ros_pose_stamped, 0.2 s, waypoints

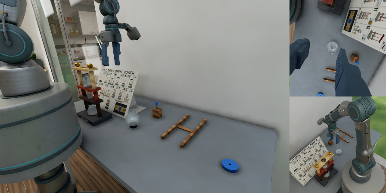R 378 -160 339, 0 1 -100, 98 -19 -1, 53. Base. Camera -196 -686 423, 79 51 -34, 52 -85 -7
pose: {position: {x: 0.3777, y: -0.1601, z: 0.3394}, orientation: {x: -0.772, y: -0.636, z: -0.002, w: 0.005}}
gripper: {position: 0.0534}
base: {forward: 0.0000, left: 0.0000, turn_left: 0.000}

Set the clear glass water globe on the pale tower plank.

pose: {position: {x: 0.3794, y: -0.2062, z: 0.3051}, orientation: {x: -0.767, y: -0.641, z: 0.004, w: 0.001}}
gripper: {position: 0.0564}
